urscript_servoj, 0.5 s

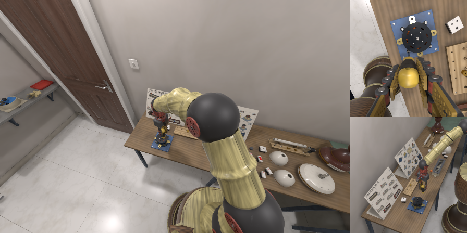R joints -34 12 29 90 0 49 150, 501 318 238, 0 -1 -100, 90 -43 0, 31. Torso joints 271. Base. Camera 55 202 958, 64 4 -77, 7 -100 0
servoj([-0.5953, 0.2099, 0.5133, 1.5704, -0.0044, 0.8483, 2.6105])
rq_move(196)
set_torso([0.271])
set_base([0.000, 0.000, 0.0000])

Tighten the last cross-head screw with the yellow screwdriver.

servoj([-0.5917, 0.1997, 0.5189, 1.5812, 0.0028, 0.8339, 1.4656])
rq_move(213)
set_base([0.000, 0.000, 0.0002])
